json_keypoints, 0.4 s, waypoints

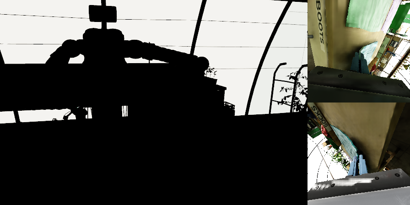R 535 -125 845, 71 50 -50, -58 0 -82, 5. L 554 291 833, 82 -6 -57, 57 -1 82, 3. Base. Camera 1862 -8 1282, -95 22 -23, 22 98 1
{"right": {"points": [450.5, -185.2, 904.9, 542.6, -125.3, 855.1, 528.1, -125.3, 834.5]}, "left": {"points": [455.9, 298.6, 902.2, 560.6, 291.3, 842.8, 547.5, 291.4, 824.1]}, "base": [0.0, 0.0, 0.000]}

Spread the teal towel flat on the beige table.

{"right": {"points": [449.1, -185.6, 897.9, 541.6, -125.8, 848.5, 525.9, -125.9, 826.4]}, "left": {"points": [454.0, 298.3, 898.5, 558.1, 291.0, 838.3, 546.6, 291.1, 821.8]}, "base": [0.0, -0.1, -0.001]}
